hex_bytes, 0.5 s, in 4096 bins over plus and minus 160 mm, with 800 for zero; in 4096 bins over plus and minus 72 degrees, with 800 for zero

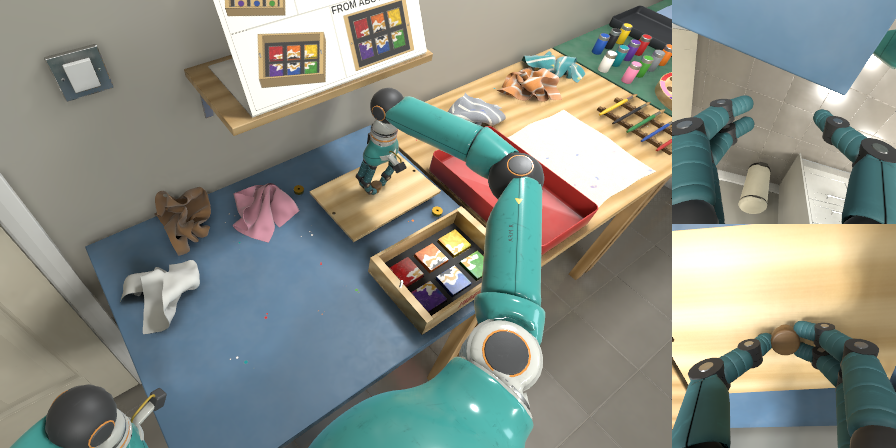R 130 806 777, 1 100 0, -82 1 -57, 18, tips 0 -18 145, 12 17 146, -12 16 145. L -274 791 150, 0 100 0, 80 0 -60, 58, tips 0 38 146, 12 -37 147, -12 -38 147. Base. Camera 862, 3 78 63, 100 -3 0

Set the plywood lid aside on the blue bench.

7EF7898BE800800800F9980080080080080080080080A80C8008008008008008008A4800800800800800800800800800800800800
